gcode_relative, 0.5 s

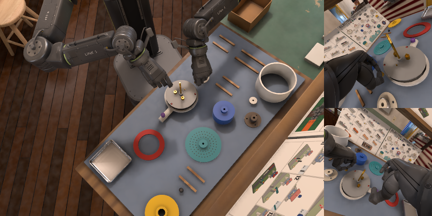R 543 -80 1040, 3 19 -98, 97 21 7, 30, tips 13 10 91, 13 68 92, 5 37 62, -9 34 55, -18 33 50. L 561 38 940, 8 -15 -99, -98 17 -10, 0, tips 15 -30 91, 16 -42 92, 6 -38 53, -9 -36 47, -18 -35 43. Base. Camera 983 -206 1904, -37 8 -92, 45 89 -11

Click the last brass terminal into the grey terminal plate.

T1 G91 G1 X0.5 Y-1.1 Z0.2 A0.0 B0.0 C0.0 S29.8
T2 G91 G1 X0.5 Y-32.0 Z-6.5
T2 M100 (thumb) -0.1 3.7 2.3
T2 M100 (index) -0.5 -2.9 2.4
T2 M100 (middle) 0.0 0.1 3.0
T2 M100 (ring) 0.2 1.2 2.2
T2 M100 (little) 0.5 0.9 1.6
